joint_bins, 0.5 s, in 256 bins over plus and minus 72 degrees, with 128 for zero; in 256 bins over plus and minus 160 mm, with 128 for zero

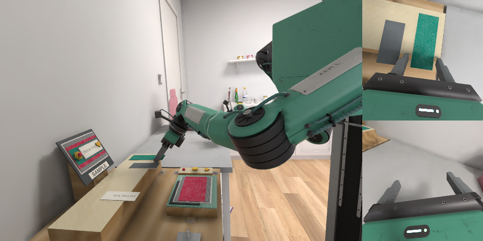R joints -33 -7 60 128 79 -50 102, 288 -540 105, 94 -17 -28, -5 -92 38, 110. L joints 60 -6 -85 80 -154 76 66, 585 -227 79, 55 -22 -80, -37 -93 0, 65. Torso joints 676. Base. Camera 631 518 354, -18 -97 -19, -98 20 -7

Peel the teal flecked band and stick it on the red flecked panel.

128 128 128 128 128 128 128 255 128 128 128 128 128 128 128 113 128 128 128 128
